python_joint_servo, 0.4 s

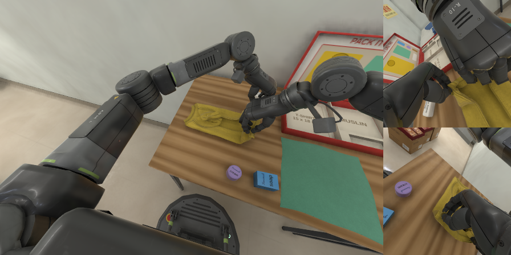R joints 100 50 -85 116 104 -66 -21, 417 -111 87, -1 -10 -100, 9 99 -10, 0, tips 16 43 122, 21 58 125, 4 56 125, -13 52 122, -28 55 109. L joints 91 5 -72 66 101 -69 -39, 532 -127 90, 0 -8 -100, 9 99 -8, 0, tips 15 -42 122, 20 -57 125, 4 -57 124, -12 -52 122, -28 -54 109. Torso joints 186. Base. Camera 148 18 456, 53 16 -83, 24 -97 -4
right.servo_j([1.747, 0.876, -1.477, 2.025, 1.808, -1.145, -0.362])
right.gripper.move(0.000)
right.move_thumb(0.016, 0.043, 0.122)
right.move_index(0.021, 0.058, 0.125)
right.move_middle(0.004, 0.056, 0.125)
right.move_ring(-0.013, 0.052, 0.122)
right.move_little(-0.028, 0.055, 0.109)
left.servo_j([1.592, 0.089, -1.260, 1.150, 1.758, -1.201, -0.687])
left.gripper.move(0.000)
left.move_thumb(0.015, -0.042, 0.122)
left.move_index(0.020, -0.057, 0.125)
left.move_middle(0.004, -0.057, 0.124)
left.move_ring(-0.012, -0.052, 0.122)
left.move_little(-0.028, -0.054, 0.109)
torso.move(0.186)
base.move(0.000, 0.000, 0.000)

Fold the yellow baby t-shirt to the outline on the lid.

right.servo_j([1.808, 0.754, -1.469, 1.973, 1.810, -1.212, -0.270])
right.move_thumb(0.019, 0.067, 0.110)
right.move_index(0.020, 0.043, 0.119)
right.move_middle(0.004, 0.049, 0.121)
right.move_ring(-0.013, 0.053, 0.122)
left.servo_j([1.585, 0.173, -1.199, 1.209, 1.800, -1.227, -0.708])
left.move_thumb(0.019, -0.066, 0.110)
left.move_index(0.020, -0.040, 0.118)
left.move_middle(0.005, -0.050, 0.121)
left.move_ring(-0.012, -0.053, 0.122)
left.move_little(-0.028, -0.055, 0.109)
